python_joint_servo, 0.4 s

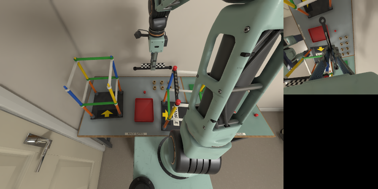R joints 2 16 14 107 -5 57 -78, 466 72 358, 0 0 -100, 100 3 0, 11. Torso joints 445. Base. Head 0 57. Camera -11 135 807, 54 0 -84, 0 -100 0
arm.servo_j([0.043, 0.273, 0.245, 1.874, -0.084, 1.001, -1.365])
arm.gripper.move(0.011)
torso.move(0.445)
base.move(0.000, 0.000, 0.000)
head.move(-0.002, 1.002)

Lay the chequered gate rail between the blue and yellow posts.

arm.servo_j([-0.093, 0.206, 0.320, 1.829, -0.072, 1.118, -1.182])
arm.gripper.move(0.000)
head.move(-0.003, 1.000)
